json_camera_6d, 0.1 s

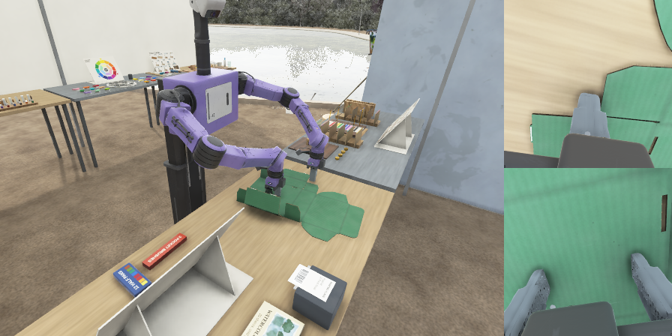R 96 138 1244, -2 88 48, -47 42 -78, 90. L 307 53 1392, -3 88 48, -52 40 -76, 0. Base. Camera 1514, 3 -88 -48
{"right": {"position": [0.096, 0.138, 1.244], "rotation": [0.884, 0.244, -0.400, -0.468, 0.416, -0.780], "gripper": 0.090}, "left": {"position": [0.307, 0.053, 1.392], "rotation": [0.854, 0.274, -0.442, -0.519, 0.397, -0.757], "gripper": 0.000}, "base": [0.000, 0.000, 0.000]}

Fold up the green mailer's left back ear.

{"right": {"position": [0.097, 0.149, 1.249], "rotation": [0.882, 0.248, -0.401, -0.471, 0.417, -0.777], "gripper": 0.090}, "left": {"position": [0.314, 0.069, 1.391], "rotation": [0.851, 0.270, -0.451, -0.525, 0.395, -0.753], "gripper": 0.000}, "base": [0.000, 0.000, 0.000]}
